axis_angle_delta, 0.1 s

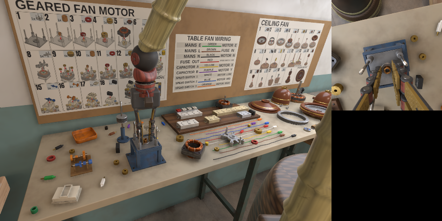R 394 432 101, 1 0 -100, -28 96 0, 22. Camera -174 368 459, 91 -1 -41, 1 -100 4

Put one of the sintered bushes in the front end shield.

position: 0.0 0.1 2.6; rotation: 0.74 -0.66 0.09 0.1
